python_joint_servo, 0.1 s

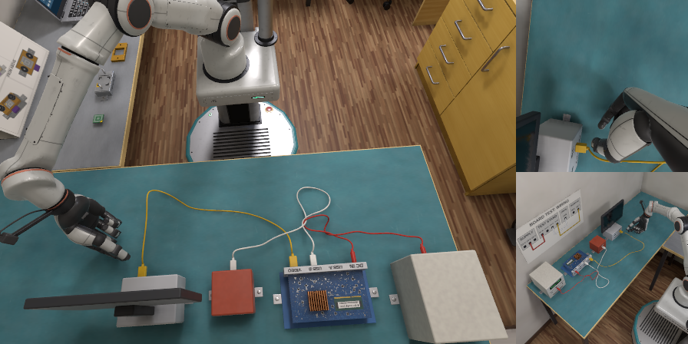R joints 37 45 72 7 71 49, 716 -295 60, 49 70 -51, -15 -52 -84, 10, tips 21 44 176, 22 89 178, 9 62 106, -14 57 94, -30 56 85. Torso joints 465. Base. Camera 885 90 841, -44 -1 -90, 7 100 -4
arm.servo_j([0.641, 0.787, 1.254, 0.118, 1.232, 0.854])
arm.gripper.move(0.010)
arm.move_thumb(0.021, 0.044, 0.176)
arm.move_index(0.022, 0.089, 0.178)
arm.move_middle(0.009, 0.062, 0.106)
arm.move_ring(-0.014, 0.057, 0.094)
arm.move_little(-0.030, 0.056, 0.085)
torso.move(0.465)
base.move(0.000, 0.000, 0.000)

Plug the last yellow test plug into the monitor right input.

arm.servo_j([0.588, 0.712, 1.328, -0.001, 1.122, 0.952])
arm.gripper.move(0.009)
arm.move_index(0.021, 0.089, 0.178)
arm.move_middle(0.009, 0.061, 0.105)
arm.move_ring(-0.014, 0.057, 0.093)
arm.move_little(-0.030, 0.056, 0.084)
